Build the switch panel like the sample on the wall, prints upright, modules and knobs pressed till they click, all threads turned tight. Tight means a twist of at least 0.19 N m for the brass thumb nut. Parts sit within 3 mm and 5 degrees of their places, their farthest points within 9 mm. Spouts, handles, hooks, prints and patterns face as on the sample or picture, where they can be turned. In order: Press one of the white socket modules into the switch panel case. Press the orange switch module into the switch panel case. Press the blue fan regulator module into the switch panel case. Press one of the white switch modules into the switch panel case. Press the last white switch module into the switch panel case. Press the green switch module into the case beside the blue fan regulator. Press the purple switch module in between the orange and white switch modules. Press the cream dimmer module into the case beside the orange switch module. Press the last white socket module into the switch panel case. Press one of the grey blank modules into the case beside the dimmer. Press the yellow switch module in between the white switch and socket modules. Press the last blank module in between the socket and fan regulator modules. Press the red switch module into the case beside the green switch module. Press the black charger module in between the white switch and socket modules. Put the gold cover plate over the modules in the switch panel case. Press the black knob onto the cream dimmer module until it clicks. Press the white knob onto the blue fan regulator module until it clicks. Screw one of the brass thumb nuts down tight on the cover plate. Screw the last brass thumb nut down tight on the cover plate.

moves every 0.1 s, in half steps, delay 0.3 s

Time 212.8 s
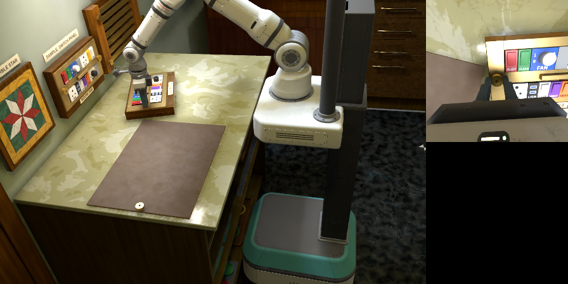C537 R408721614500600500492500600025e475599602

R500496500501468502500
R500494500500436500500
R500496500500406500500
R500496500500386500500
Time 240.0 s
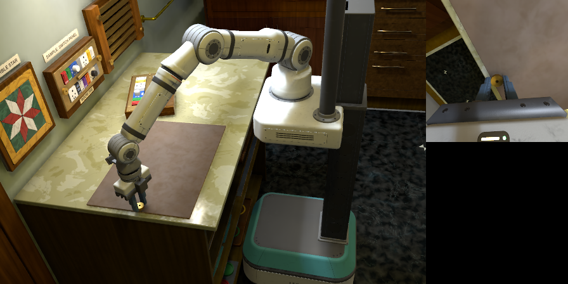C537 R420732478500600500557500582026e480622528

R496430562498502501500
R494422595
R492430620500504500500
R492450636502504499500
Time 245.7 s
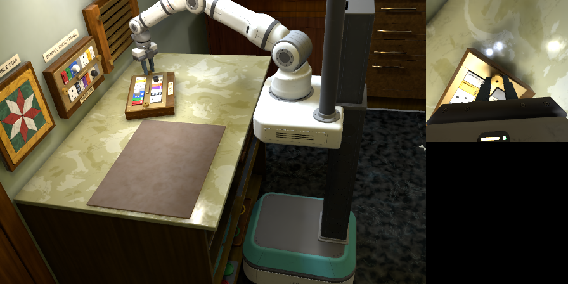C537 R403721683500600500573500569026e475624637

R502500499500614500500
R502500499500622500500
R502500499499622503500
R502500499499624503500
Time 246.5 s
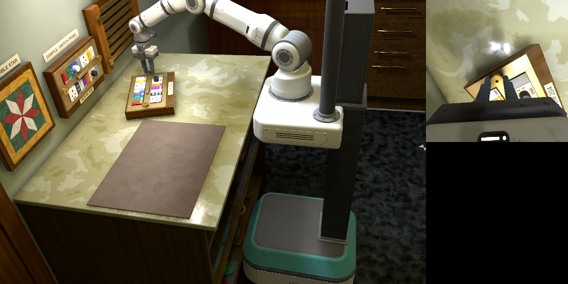C537 R403721683501600500587500451026e475624637

R502500499502624503500
R502500499501624502500
R502500499501624502500
R502500499501624502500
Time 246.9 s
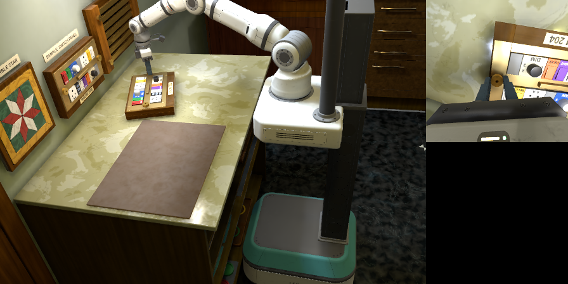C537 R403721683501600500528500404026e475624637

R502500499501624502500
R502500499500622500500
R502500499500622500500
R502500499500624500500
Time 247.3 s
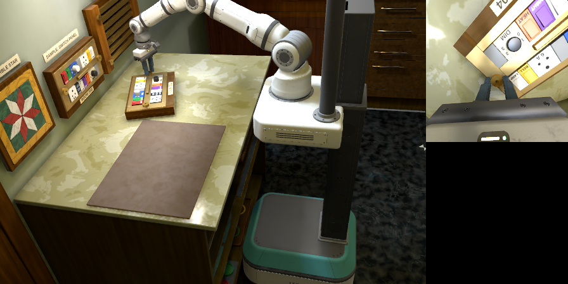C537 R403721683500600500444500417026e475624637

R502500499500624500500
R502500499501624502500
R502500499501624502500
R502500499501622502500
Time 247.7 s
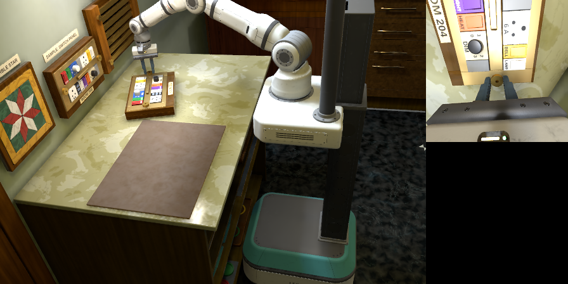C537 R403721683500600500400500490026e475624637

R502500499501622502500
R500500500501624502500
R500500500501622502500
R500500500501606502500
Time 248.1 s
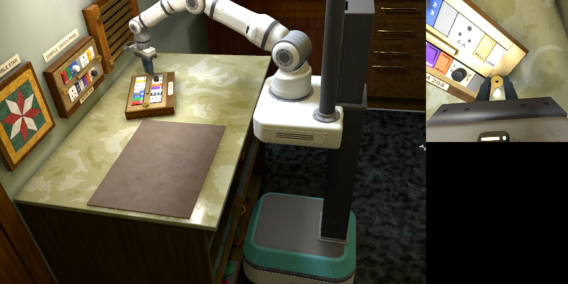C537 R403721683501600500438500578026e475624637

R500502500501584502510
R502502499501550502500
hold
hold
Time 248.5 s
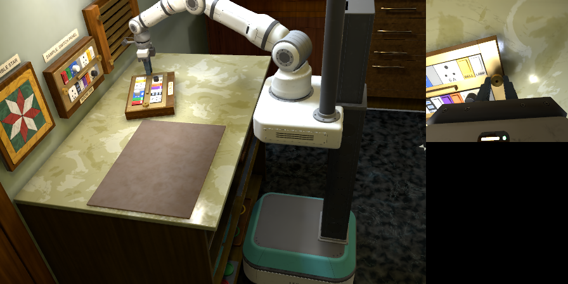C537 R403721683501600500516500599026e475625638

R498498501503494501500
R500496500500468500500
R500494500500436500500
R501494502500406500500
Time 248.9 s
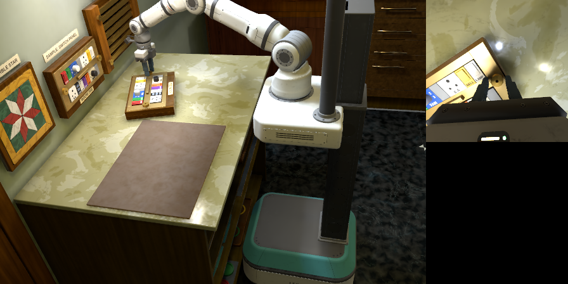C537 R403721683500600500537500593036e475624638

R500496500500388500500
R502498499500378500500
R500498500502376499500
R500498500502376499500
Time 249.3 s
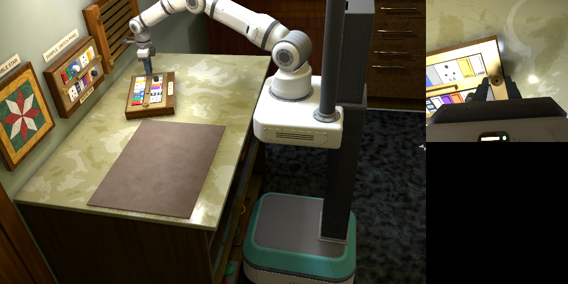C537 R403721683500600500498500600036e475624637

R499498498499376498500
R500500500499376498500
R501500502499376498500
R502500499500376500500
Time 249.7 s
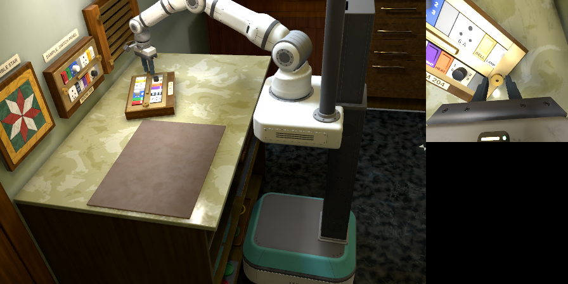C537 R403720683500600501422499562036e475623637

R502500499500376500500
R500498500502378499500
R500498500502378499500
R500498500499376498500
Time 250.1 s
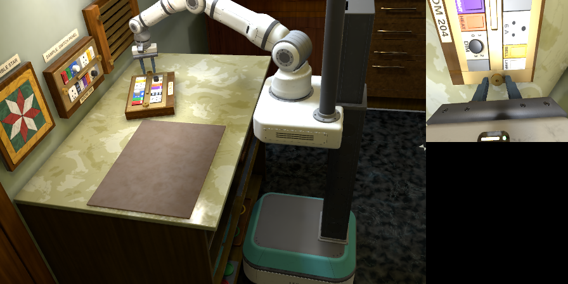C537 R403720683500600500402500479036e475624637

R500500500499376498500
R500500500500376500500
R502500499502376499500
R502498499502376499500
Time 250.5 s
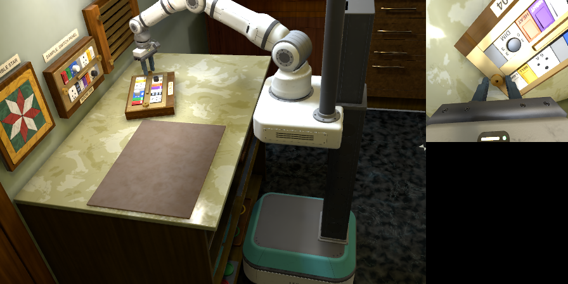C537 R403720683500600500454500411036e475623637

R500500500499376498500
R500500500499376498500
R500500500500376500500
R500498500500376500500
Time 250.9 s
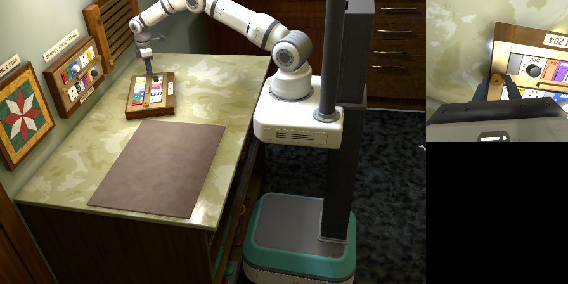C537 R403720683500600500540500408036e475623637

R500498500502376499500
R500502500502376499500
R500502500500380500500
R500502500499394498500
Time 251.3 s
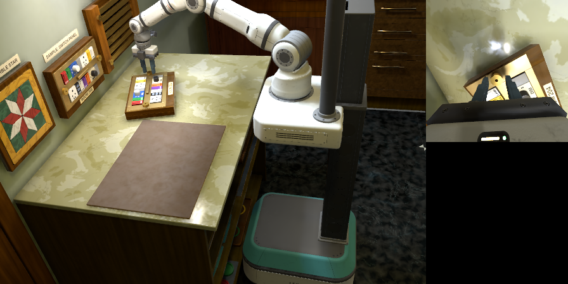C537 R403720683500600500596500473036e475624637

R501502502500414500464
R502502499500450500500
R502500499500482500500
hold
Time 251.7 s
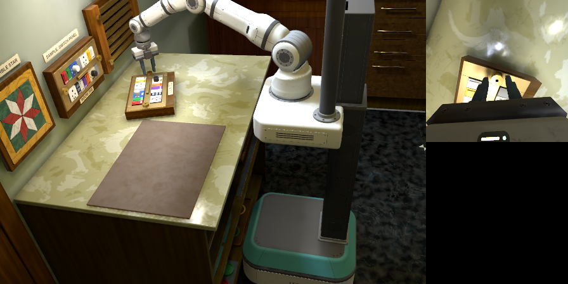C537 R403721683500600500585500553036e475624637

hold
R500500500500500500500
hold
hold
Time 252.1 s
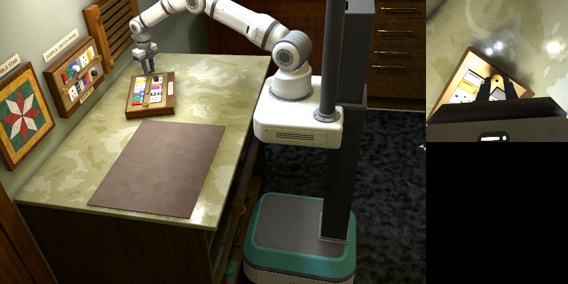C537 R403721683500600500571500571027e475624637

hold
hold
R499500503
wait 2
R499500503500532500500
R499500503500566500500
R499500503501596502500
R499500503501614502500
R501500502501624502500
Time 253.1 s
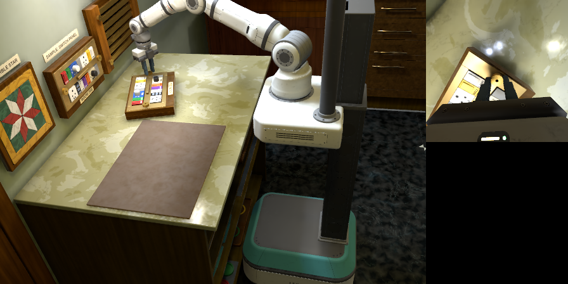C537 R403721683500600500576500565026e475624637

R501500502501626502500
R501500502501626502500
R502500503501626502500
R502500503501624502500
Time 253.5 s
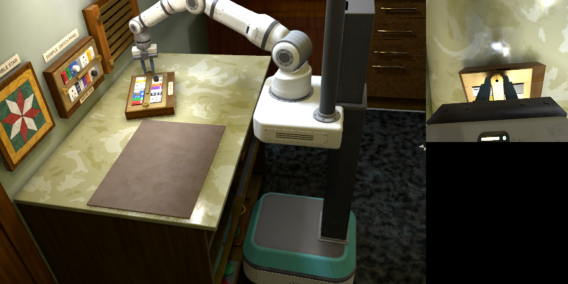C537 R403721683500600500600500495026e475624637

R504500502501624502500
R504500502503624501500
R503500501503626501500
R503500501503626501500
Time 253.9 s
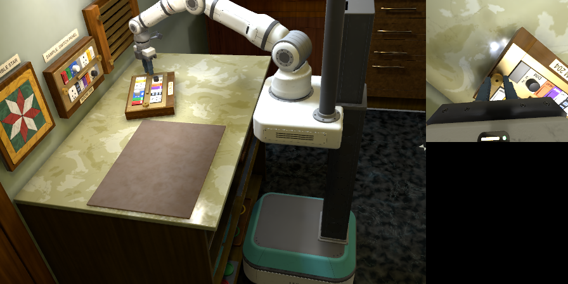C537 R403721683500600499559499420026e475625638

R503500501503624501500
R504500500502624499500
R504500500500624500500
R503500498500624500500
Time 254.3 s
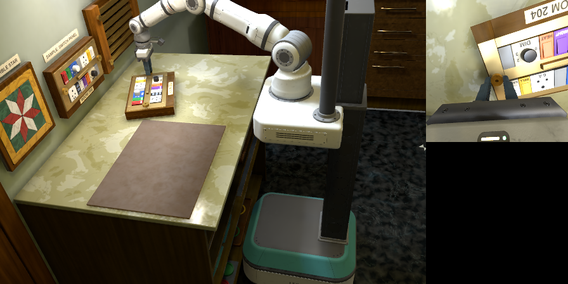C537 R403721683500600499486499401026e475624638

R503500498500624500500
R502500499500626500500
R502500499500626500500
R502500499501624502500
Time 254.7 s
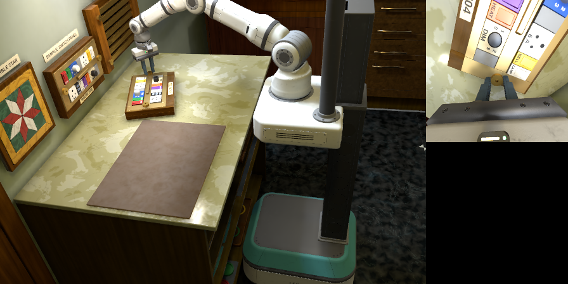C537 R403721684500600500410500457026e475624638

R501500497501622502500
R501500497501624502500
R499500498501624502500
R499500498501624502500
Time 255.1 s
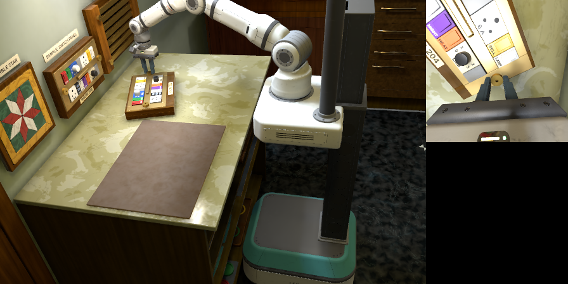C537 R403721684500600500410500544026e475624637

R500500500501620502500
R500500500502606503500
R498500501501586502510
R498500501501552502500
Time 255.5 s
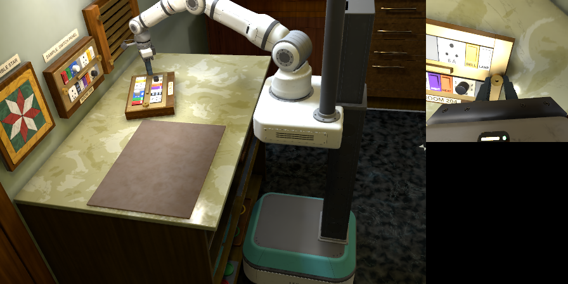C537 R403721683501600500466500594026e475625638

hold
hold
hold
R502500499
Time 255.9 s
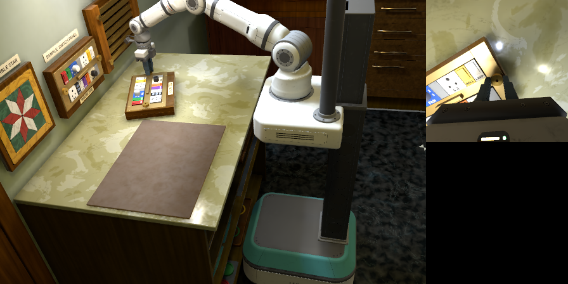C537 R403721683500600500534500594026e475624638

R502500499502494499500
R500498500502468499500
R500496500500436500500
R500496500499406498500
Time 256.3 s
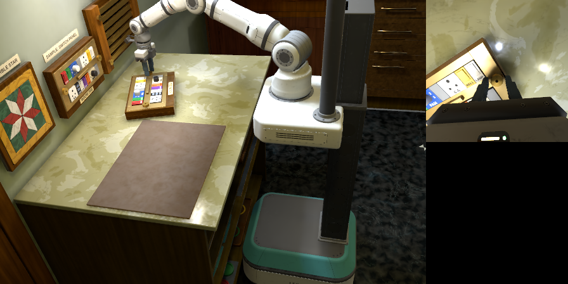C537 R403721683500600500537500593036e475624638

R501496502499388498500
R500498500500378500500
R502500499500376500500
R502500499500376500500
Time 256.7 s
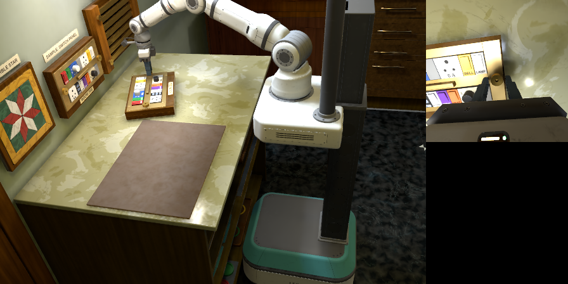C537 R403721683500600500488500599036e475624637

R500498500501376497500
R500498500501376497500
R500500500499376498500
R500500500500376500500
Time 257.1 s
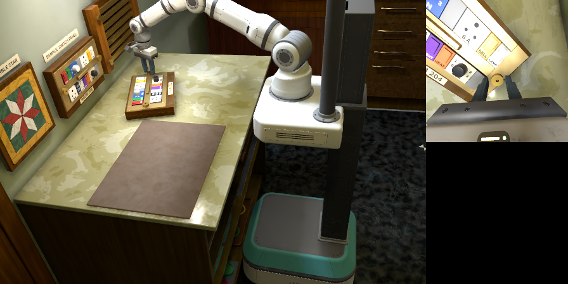C537 R403721683500600500422500562036e475624637

R500500500500376500500
R500498500499376498500
R500500500499378498500
R500500500500378500500
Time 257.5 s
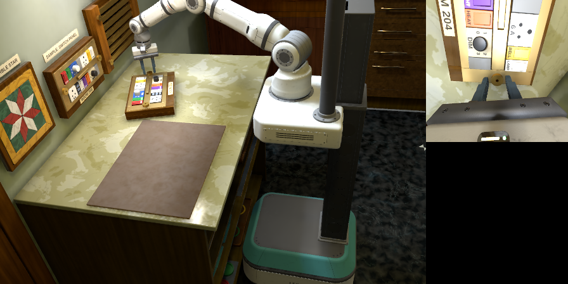C537 R403721683500600500405500468036e475624637

R502500499500376500500
R502498499502376499500
R500500500502376499500
R500500500502376499500
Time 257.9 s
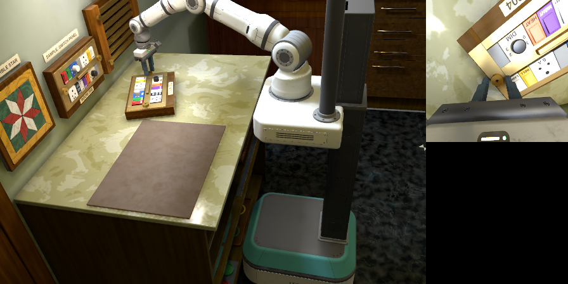C537 R403721683500600500454500411036e475624637

R500498500499376498500
R500498500499376498500
R500500500500376500500
R502500499500376500500
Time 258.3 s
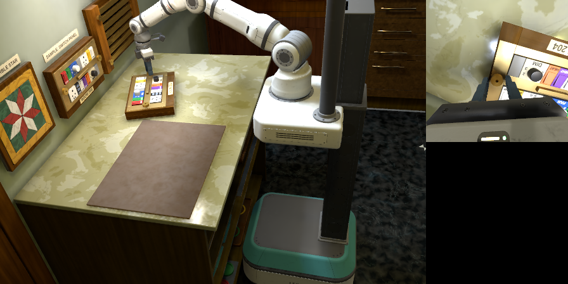C537 R403721683500600501549501413036e475624637

R502498499502376499500
R500500500502376499500
R500502500500380500500
R501502502499394498500
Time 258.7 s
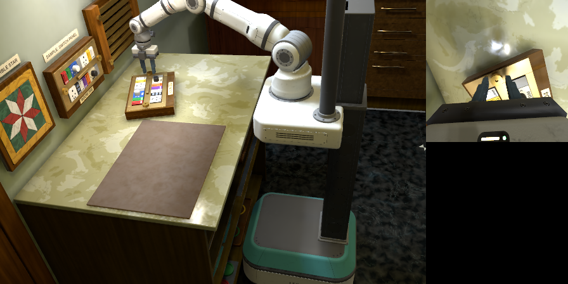C537 R403721683500600500596500473036e475624637

R501502502500414500464
R500502500500450500500
R500500500500482500500
R500500500
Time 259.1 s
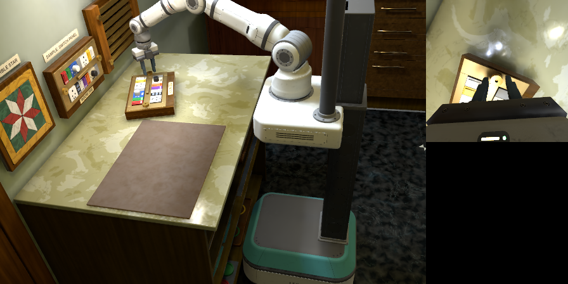C537 R403721684500600500580500559036e475624637

hold
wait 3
R501500502500532500500
R501500502500566500500
R501500502500596500500
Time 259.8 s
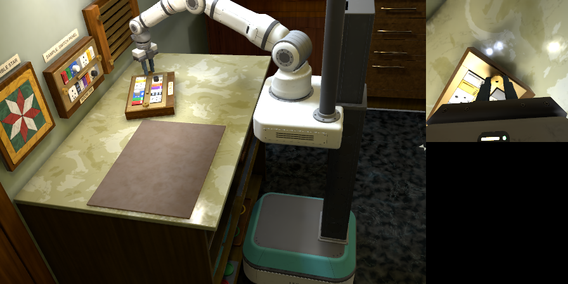C537 R403721683500600500571500570026e475624637

R501500502501614502500
R501500502501624502500
R501500502501626502500
R501500502501624502500
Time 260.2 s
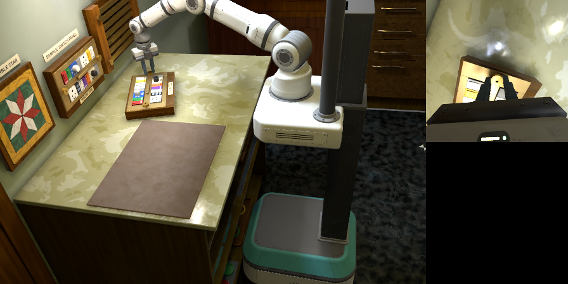C537 R403721683500600500593500538026e475624638

R501500502501624502500
R501500502501626502500
R501500502501626502500
R501500502501626502500
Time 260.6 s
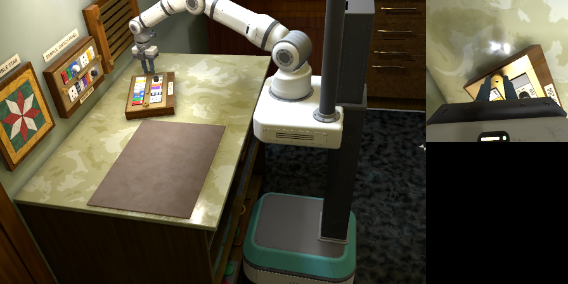C537 R403721683501600500588500453026e475625637

R503500501502624503500
R503500501502624503500
R503500501503626501500
R503500501502626499500
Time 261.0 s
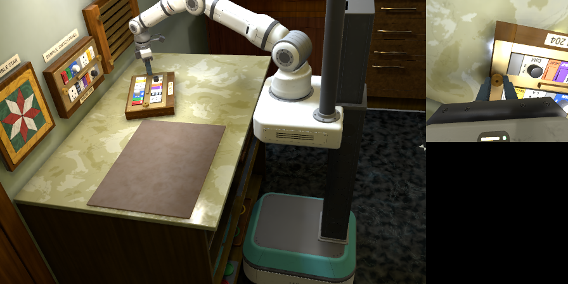C537 R403721683501600499519499402026e475625638

R503500501502624499500
R502500499502624499500
R502500499502624499500
R502500499500624500500
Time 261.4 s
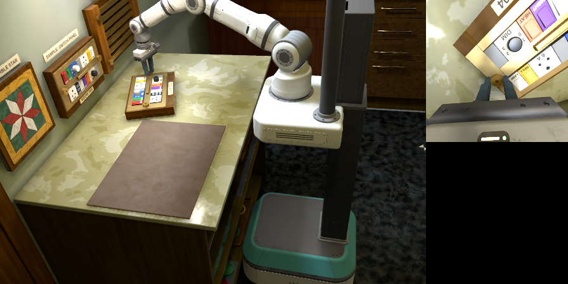C537 R403721683500600500436499423026e475624638

R502500499500624500500
R502500499500624500500
R502500499501624502500
R500500500501624502500
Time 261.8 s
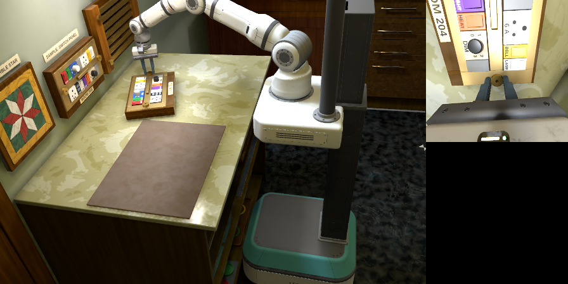C537 R403721683500600500400500501026e475624638

R500500500501624502500
R500500500501624502500
R500500500501622502500
R500500500501606502500
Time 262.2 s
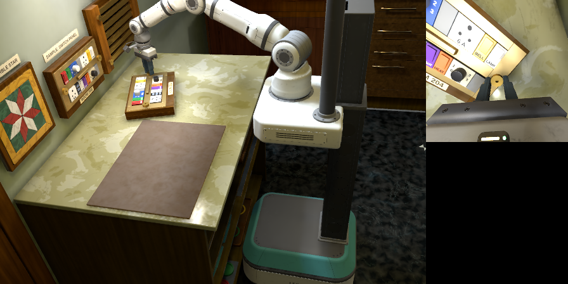C537 R403721683500600500437500578026e475624638

R500500500501586502510
R500500500501550502500
hold
hold
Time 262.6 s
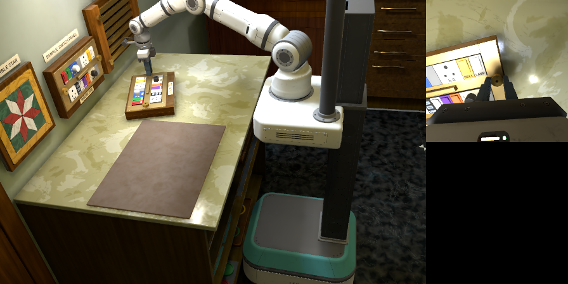C537 R403722683500600500508500600026e475625638

R500498500502496499500
R500498500502468499500
R500498500500436500500
R503496501500406500500
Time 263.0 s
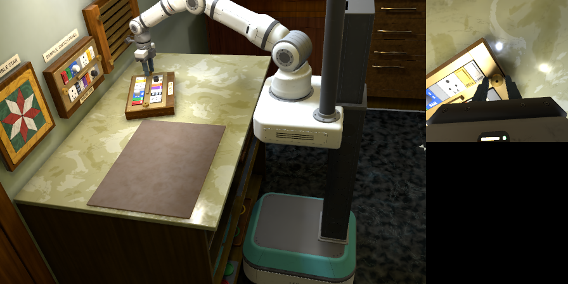C537 R403722683500600500537500593036e475624638

R503496501500388500500
R500498500499378498500
R500498500499376498500
R500500500500376500500
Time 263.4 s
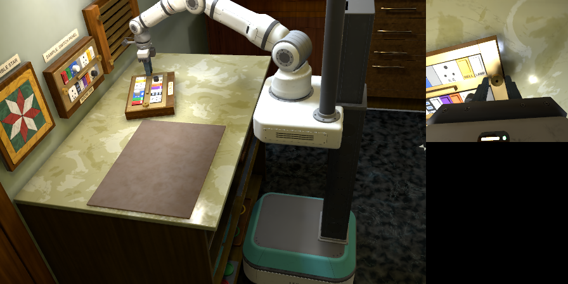C537 R403721683500600500498500600036e475624637

R500498500500376500500
R500500500502376499500
R500500500501376497500
R502500499499376498500
